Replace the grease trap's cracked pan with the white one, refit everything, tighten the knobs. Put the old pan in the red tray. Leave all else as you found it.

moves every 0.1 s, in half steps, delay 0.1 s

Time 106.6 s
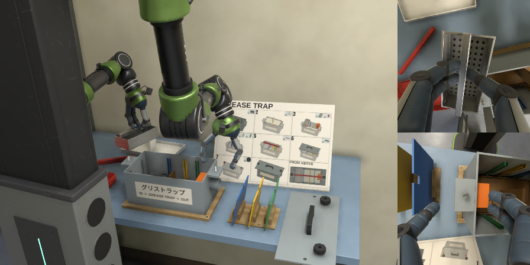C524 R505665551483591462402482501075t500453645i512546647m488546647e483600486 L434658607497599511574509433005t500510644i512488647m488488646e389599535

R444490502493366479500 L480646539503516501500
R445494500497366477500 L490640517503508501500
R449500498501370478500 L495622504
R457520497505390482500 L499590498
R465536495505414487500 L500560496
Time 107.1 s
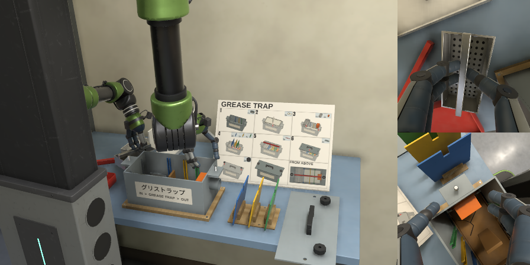C524 R496663552530588464433493426075t500453645i512546647m488546647e481602474 L430684614498599511567509426005t500510644i512488647m488488646e392596545

R479536496504448494500 L501530497
hold
hold
R499502498501498502500 L499500498
hold
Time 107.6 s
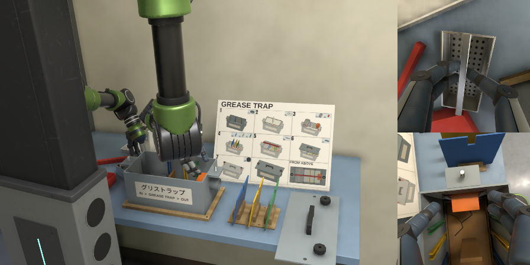C524 R492668552547586481467497406075t500453645i512546647m488546647e483601465 L430692614498599512567510426005t500510644i512488647m488488646e393595549

hold
R498520495502500499500t500505500i500495500m500495500 Lt500484493i500515494m500515494
R497540493503500497500 L499498498t500501500i500501500m500501500
R497556493t500505500i500495500 Lt500501500i500499500m500499500
R498558495t500505500i500495500m500495500 Lt500502500i500497500m500497500
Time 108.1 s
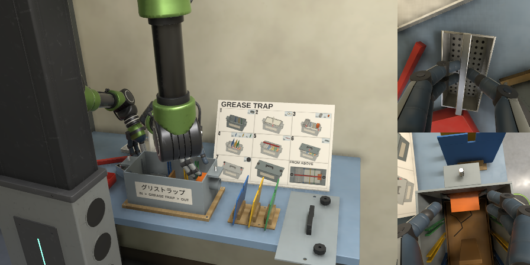C524 R492672552547586482467498406068t500457645i512542647m488542647e483602465 L430692614498599512567510426008t500513645i512488647m488487647e393595548

R499552498t500505500i500495500m500495500 L499498498t500502499i500496499m500496499
R499540498t500505500i500495500m500495500 Lt500507500i500492500m500493500
R499524498t500505500i500495500m500495500 L499496498t500508500i500494500m500494500
Rt500505500i500495500m500495500 Lt500506501m500496500
Rt500505500i500495500m500495500
